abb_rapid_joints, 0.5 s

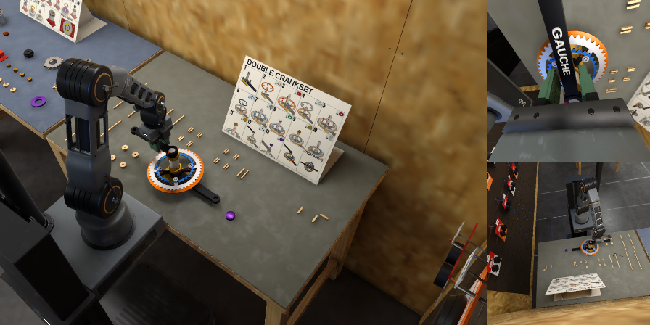R joints -15 13 132 -1 35 -73, 377 81 143, 0 -1 -100, 100 -3 0, 33. Torso joints 584. Base. Camera -278 -723 1273, 51 36 -78, 58 -82 0
MoveAbsJ [-14.7,12.7,132.3,-1.0,35.0,-72.6], vmax, fine, tool0;
g_MoveTo 33.1;
Set_torso [584.0];
Set_base [0.0,0.0,0.0];

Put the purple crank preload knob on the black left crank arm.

MoveAbsJ [-13.6,9.0,132.0,-0.8,38.9,-74.2], vmax, fine, tool0;
g_MoveTo 41.1;
